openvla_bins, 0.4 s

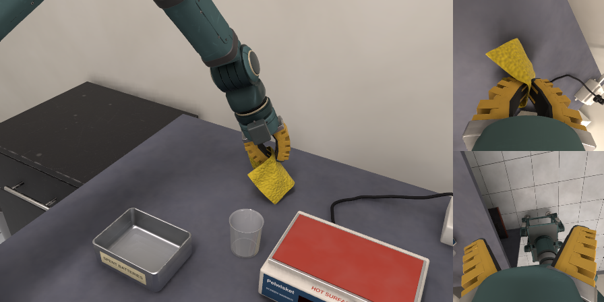R -20 241 133, -2 83 56, -50 47 -73, 87. L 93 9 819, 40 77 50, 92 -33 -23, 2. Camera 537, 2 -83 -56

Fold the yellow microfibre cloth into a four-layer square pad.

128 128 128 128 128 128 254 128 128 128 128 128 128 15
